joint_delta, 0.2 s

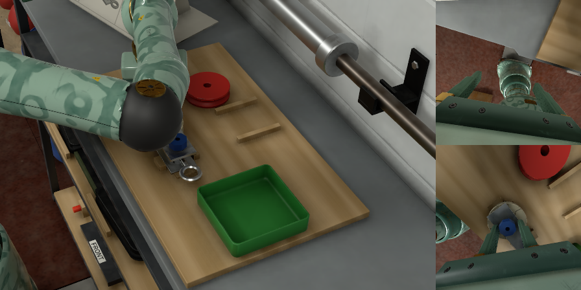R joints 91 49 -91 118 -133 102 154, 445 -198 71, 4 1 -100, 89 -45 3, 41. L joints 120 43 -94 140 140 -103 127, 316 146 202, 0 0 -100, 0 -100 0, 110. Torso joints 282. Camera 14 -1127 909, 38 64 -67, 86 -50 2

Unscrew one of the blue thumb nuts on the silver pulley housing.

R499499501496500501502460 L499500500499500500499500
